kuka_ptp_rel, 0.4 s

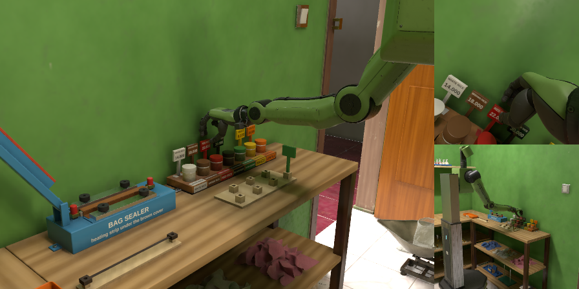R joints 26 -2 56 -13 -3, 716 -130 929, 53 1 -85, 85 4 53, 22, tips 14 29 124, 24 66 125, 7 66 125, -10 42 59. Torso joints 854. Base. Camera -174 827 1320, 63 -71 -30, -74 -67 1

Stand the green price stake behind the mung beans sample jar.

PTP_REL {A1 -3.81, A2 -1.39, A3 12.46, A4 -15.48, A5 -14.86}
GRIP(25.7)
SET_ring({ring_x 0.0, ring_y -1.4, ring_z 4.7})
